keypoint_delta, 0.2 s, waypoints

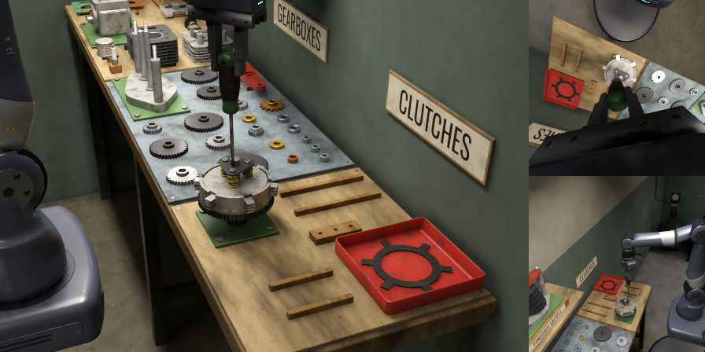R -55 398 1017, 0 100 -1, -88 0 47, 31. Base. Camera 715, 0 51 86, 100 0 0

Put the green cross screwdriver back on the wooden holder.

R502494498496500518504500482 B500500500
